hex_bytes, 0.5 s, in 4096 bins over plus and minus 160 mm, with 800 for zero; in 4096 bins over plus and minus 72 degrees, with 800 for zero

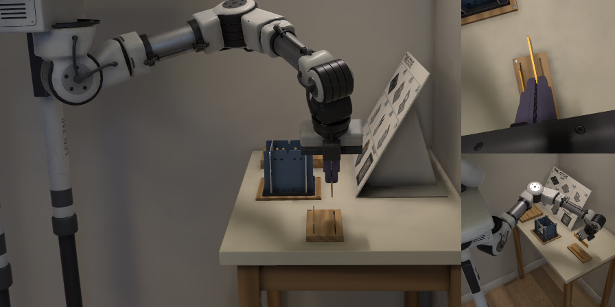R 175 394 1415, 5 88 47, 99 0 -11, 1. Base. Camera 495, -1 24 97, 100 5 0

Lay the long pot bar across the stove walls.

D2A646893800800800FFF800800800
